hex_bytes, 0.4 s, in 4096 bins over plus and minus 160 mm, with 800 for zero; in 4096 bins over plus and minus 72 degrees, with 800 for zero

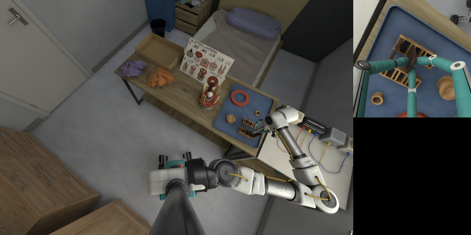R 568 927 255, 0 100 0, -87 0 49, 10, tips 0 -12 200, 10 6 200, -10 6 200. Base. Camera 1835, -1 93 36, 100 1 0

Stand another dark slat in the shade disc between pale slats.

800800800800800800DDF80092C77E6AF74375095772F746800800800
